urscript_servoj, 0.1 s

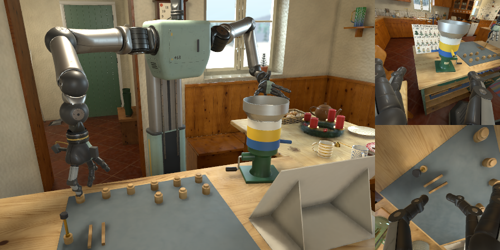R joints 101 74 -125 78 -65 7 -39, 464 -602 175, 3 -2 -100, -70 71 -3, 36, tips 0 -28 145, 23 103 129, 0 26 147, -23 102 129. L joints 48 116 -122 119 40 43 150, 294 421 292, 75 -61 -27, -63 -78 1, 126, tips 0 74 145, 23 -103 129, 0 -73 147, -23 -102 129. Torso joints 925. Base. Camera 1246 -729 607, -80 52 -31, 55 84 -2
servoj([1.7543, 1.2832, -2.1843, 1.3563, -1.1262, 0.1182, -0.6850]) # right
rq_move(182) # right
set_thumb([0.000, -0.028, 0.145]) # right
set_index([0.023, 0.103, 0.129]) # right
set_middle([0.000, 0.026, 0.147]) # right
set_ring([-0.023, 0.102, 0.129]) # right
servoj([0.8310, 2.0218, -2.1351, 2.0759, 0.6930, 0.7453, 2.6125]) # left
rq_move(0) # left
set_thumb([0.000, 0.074, 0.145]) # left
set_index([0.023, -0.103, 0.129]) # left
set_middle([0.000, -0.073, 0.147]) # left
set_ring([-0.023, -0.102, 0.129]) # left
set_torso([0.925])
set_base([0.000, 0.000, 0.0000])

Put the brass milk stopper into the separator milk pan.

servoj([1.6519, 1.2214, -2.1518, 1.1182, -1.1068, 0.2324, -0.7816]) # right
set_middle([0.000, 0.025, 0.146]) # right
servoj([0.8294, 2.0256, -2.1314, 2.0786, 0.6907, 0.7460, 2.6132]) # left
set_index([0.023, -0.102, 0.130]) # left
set_ring([-0.023, -0.102, 0.130]) # left
set_torso([0.924])
